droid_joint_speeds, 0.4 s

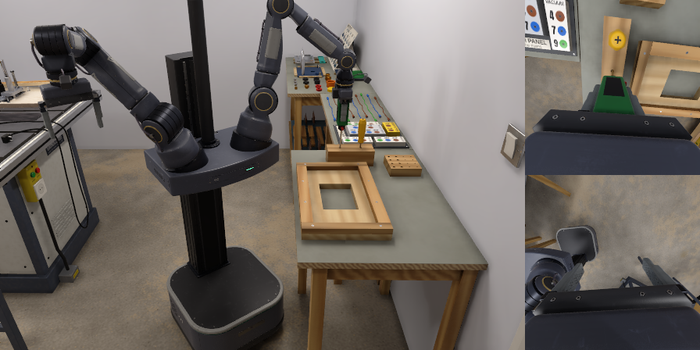R joints -30 -28 -41 91 -39 104 -20, 205 -484 401, 0 0 -100, 0 -100 0, 110. L joints 58 -5 2 116 -14 52 6, 208 482 211, 0 0 -100, 82 -57 0, 42. Torso joints 587. Base. Camera 1305 -619 810, -73 47 -49, 56 83 -2

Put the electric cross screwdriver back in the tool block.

[0.00, 0.00, 0.00, 0.00, 0.00, 0.00, 0.00, 0.00, 0.02, 0.20, -0.04, 0.11, -0.06, -0.31, 0.04, 0.71, 0.000, 0.000, 0.000, 0.000]
